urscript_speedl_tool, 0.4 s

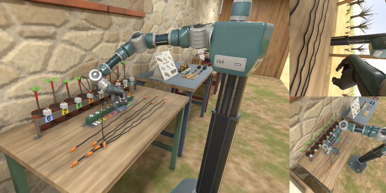R -102 416 845, 28 74 -61, 92 -3 39, 10, tips 15 29 125, 15 65 125, 6 44 74, -10 40 66, -21 39 59. Base. Camera 558, 2 37 93, 100 -6 0

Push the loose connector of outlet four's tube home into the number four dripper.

speedl(in_tool([-0.002, -0.007, 0.005, -0.01, 0.01, 0.00]), a=5)
rq_move(228)
set_thumb([0.000, 0.000, 0.000])
set_index([0.000, 0.000, 0.000])
set_middle([0.000, 0.000, 0.000])
set_ring([0.000, 0.000, 0.000])
set_little([0.000, 0.000, 0.000])
set_base([0.183, 0.047, 0.000])
